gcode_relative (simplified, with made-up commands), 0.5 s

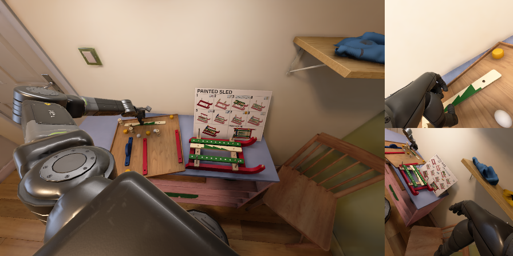R 471 -399 410, 0 0 -100, 57 82 0, 96, tips 15 -12 123, 21 106 124, 4 106 125, -13 107 122, -28 104 102. L 370 655 43, 0 0 -100, -77 -64 0, 20, tips 17 -22 106, 17 -69 107, 6 -44 74, -10 -40 66, -21 -39 60. Base. Head 34 49. Camera 57 45 658, 54 37 -75, 57 -82 0

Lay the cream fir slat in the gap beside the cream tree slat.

T2 G91 G1 X-0.2 Y-0.8 Z-12.0 A0.0 B0.0 C0.0 S20.0
T2 M100 (middle) -0.3 0.0 1.0
T2 M100 (little) -0.3 0.0 -1.3
